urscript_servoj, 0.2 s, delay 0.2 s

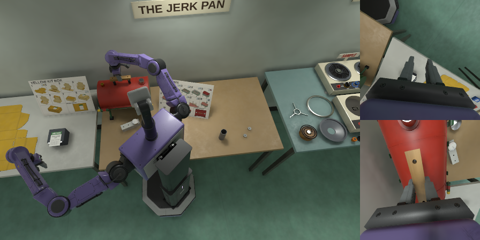R joints 127 16 32 62 -10 -90 -2, 629 -223 352, 0 -1 -100, -75 67 -1, 27. L joints 132 82 60 91 -39 -128 34, 455 516 366, 0 0 -100, 32 95 0, 32. Torso joints 795. Base. Camera -384 264 1591, 32 -36 -88, -75 -66 0
servoj([2.2160, 0.2833, 0.5598, 1.0814, -0.1729, -1.5757, -0.0378]) # right
rq_move(182) # right
servoj([2.3083, 1.4375, 1.0498, 1.5865, -0.6833, -2.2275, 0.5975]) # left
rq_move(168) # left
set_torso([0.795])
set_base([0.000, 0.000, 0.0000])

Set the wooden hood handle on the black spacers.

servoj([2.1954, 0.2851, 0.5527, 1.0969, -0.1974, -1.5299, -0.0503]) # right
rq_move(209) # right
set_base([0.000, 0.000, -0.0003])
